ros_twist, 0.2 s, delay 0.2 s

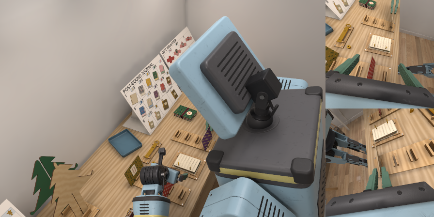R 329 -371 75, -14 70 -70, 98 -1 -20, 12. L 367 -14 130, 0 -70 -71, -100 0 1, 110. Base. Camera 21 598 1056, 40 -66 -64, -89 -46 -7

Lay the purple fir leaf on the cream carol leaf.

right_twist: {linear: {x: 0.003, y: 0.000, z: 0.013}, angular: {x: 0.00, y: 0.00, z: 0.00}}
right_gripper: {position: 0.000}
left_twist: {linear: {x: 0.000, y: 0.000, z: 0.000}, angular: {x: 0.00, y: 0.00, z: 0.00}}
left_gripper: {position: 0.110}
cmd_vel: {linear: {x: 0.000, y: 0.000}, angular: {z: 0.00}}
